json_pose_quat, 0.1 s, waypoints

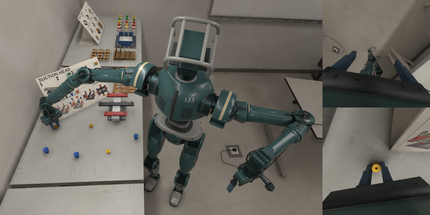R 311 -709 866, 2 1 -100, -99 13 -2, 24. L 262 402 1090, 0 0 -100, 77 -64 0, 110. Base. Camera 802 202 1970, -64 -26 -72, -44 89 7
{"right": {"position": [0.311, -0.709, 0.866], "rotation": [0.009, -0.659, 0.752, -0.004], "gripper": 0.024}, "left": {"position": [0.262, 0.402, 1.090], "rotation": [0.001, 0.906, 0.423, 0.002], "gripper": 0.110}, "base": [0.000, 0.000, 0.000]}

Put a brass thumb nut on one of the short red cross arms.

{"right": {"position": [0.311, -0.709, 0.871], "rotation": [0.010, -0.659, 0.752, 0.001], "gripper": 0.014}, "left": {"position": [0.267, 0.402, 1.098], "rotation": [0.000, 0.906, 0.423, 0.005]}}
